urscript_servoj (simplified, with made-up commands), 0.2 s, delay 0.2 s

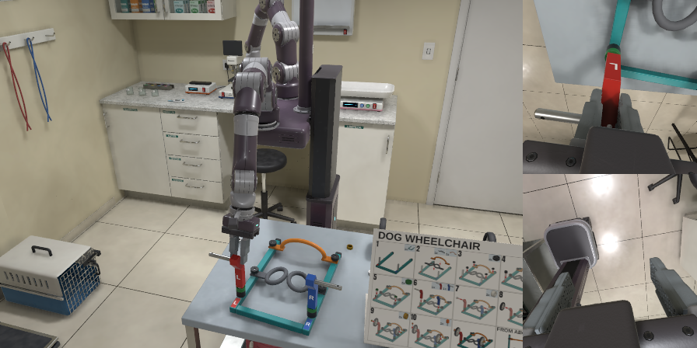R joints 42 3 27 117 0 33 -42, 278 -386 335, 0 0 -100, 0 -100 0, 94. L joints 101 47 34 68 13 18 151, -18 689 158, 2 25 -97, -99 10 0, 21. Torso joints 915. Base. Camera -381 1587 898, 27 -85 -44, -96 -29 -2
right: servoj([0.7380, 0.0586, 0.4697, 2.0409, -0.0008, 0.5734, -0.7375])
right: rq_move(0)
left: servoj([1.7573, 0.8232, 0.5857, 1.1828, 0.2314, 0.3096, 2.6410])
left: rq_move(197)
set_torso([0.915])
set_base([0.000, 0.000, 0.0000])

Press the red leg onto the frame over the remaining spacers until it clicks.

right: servoj([0.7368, 0.0574, 0.4702, 2.0423, -0.0012, 0.5723, -0.7358])
left: servoj([1.7563, 0.8407, 0.5798, 1.1733, 0.2169, 0.3146, 2.6553])
left: rq_move(255)
set_base([0.000, 0.000, -0.0007])
